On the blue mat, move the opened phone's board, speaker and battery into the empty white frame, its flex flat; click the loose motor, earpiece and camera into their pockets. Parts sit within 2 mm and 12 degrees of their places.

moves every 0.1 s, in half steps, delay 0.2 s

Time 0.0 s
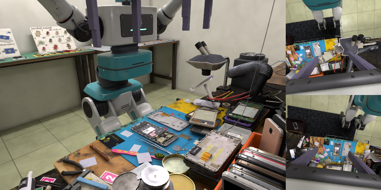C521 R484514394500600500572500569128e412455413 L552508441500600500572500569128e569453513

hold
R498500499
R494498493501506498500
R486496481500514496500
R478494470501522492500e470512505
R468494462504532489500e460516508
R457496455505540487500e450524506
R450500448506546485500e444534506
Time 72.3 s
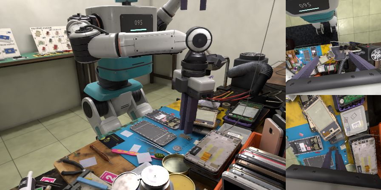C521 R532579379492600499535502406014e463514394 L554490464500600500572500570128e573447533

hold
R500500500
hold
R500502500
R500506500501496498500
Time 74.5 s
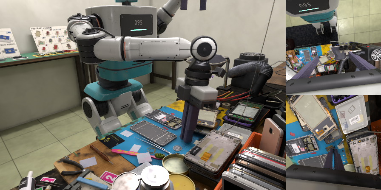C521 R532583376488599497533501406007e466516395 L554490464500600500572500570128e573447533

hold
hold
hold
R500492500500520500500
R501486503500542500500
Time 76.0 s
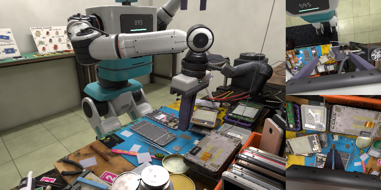C521 R531577383493599509426500433007e463516394 L554490464500600500572500570128e573447533

R496504531502580501500
R498508532502580501500
R500508528500580500500
R500508526500580500500
R503510525502580501500
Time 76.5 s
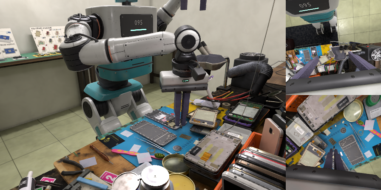C521 R530578391501599512400501502007e455520393 L554490464500600500572500570128e573447533

R506512522502576501500
R510512517502562501500
R513510511502546501500
R510506508502524501500
R503502503
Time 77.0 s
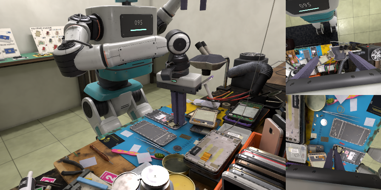C521 R531580397509599509425500566007e451524393 L554490464500600500572500570128e573447533

R500502500500500500500
hold
hold
R498502499
R496502499
hold
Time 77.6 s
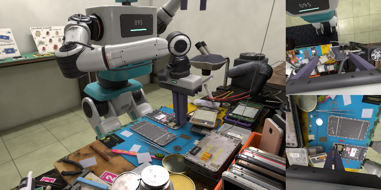C521 R532581398509599509433500574007e451525393 L554490464500600500572500570128e573447533

hold
hold
hold
R499500502501500503500
hold
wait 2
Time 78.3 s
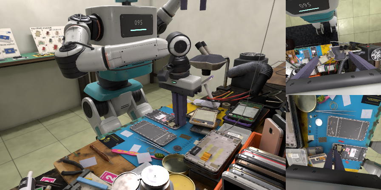C521 R532582398508599509432499574007e451525393 L554490464500600500572500570128e573447533

R500500500500500500506
hold
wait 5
R500498500
R501496498
hold
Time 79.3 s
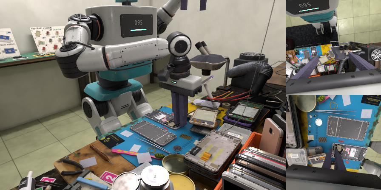C521 R532582398508599509432499574013e452525393 L554490464500600500572500570128e573447533

hold
hold
R491498512508500507500
R485496522516500515500
R490500515513500511500
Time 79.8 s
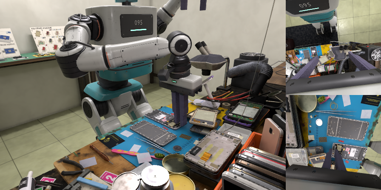C521 R532581398508599510432498574013e452524393 L554490464500600500572500570128e573447533

R496506505
R497510501
R500510500
R500510500
hold
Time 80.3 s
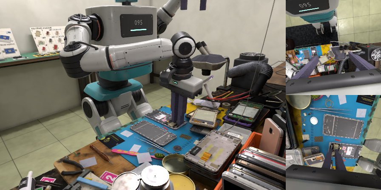C521 R530582401502599517433488573013e454525394 L554490464500600500572500570128e573447533

hold
R497498501
R496488500499498502540
R485470494497482503540
R473452487492460503540
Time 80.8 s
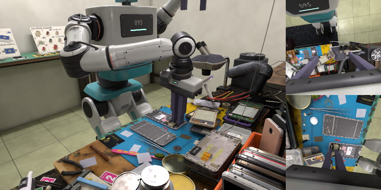C521 R529581401501599517433488573013e454525394 L554491464500600500572500570128e573447533

R462446481488442504537e490450487
R459448478484430502500e482432484
R456448474482424502500e469434486
R453450473483424500500e461452489
R452452475484424498500
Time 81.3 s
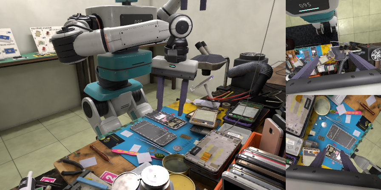C521 R521569396493600504407492535060e452514391 L554490464500600500572500570128e573447533

R454454475484424496500
R458458477485424494500
R461462478487424490500
R466470482487424489500
R473474487490426487500
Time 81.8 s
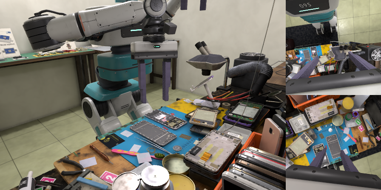C521 R508556390502599486406497465060e437505389 L554490464500600500572500570128e573447533

R480482492494440489500
R487490495495458491500
R494496498498478495500
hold
hold
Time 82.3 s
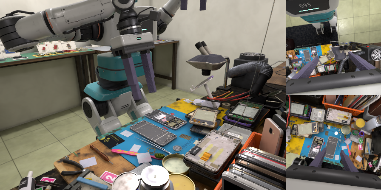C521 R502551387521596483438500422060e417505392 L554490464500600500572500570128e573447533

hold
hold
hold
hold
hold
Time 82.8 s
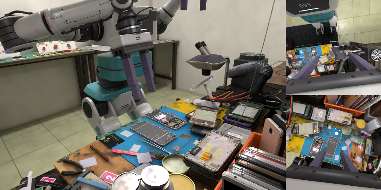C521 R503551387521596484438500421060e416505392 L554490464500600500572500570128e573447533

hold
hold
hold
hold
hold
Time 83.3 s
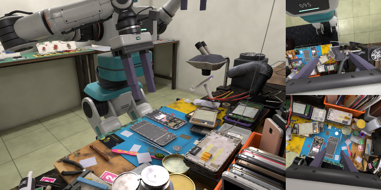C521 R503551387521596484438500421060e416505392 L554490464500600500572500570128e573447533

done
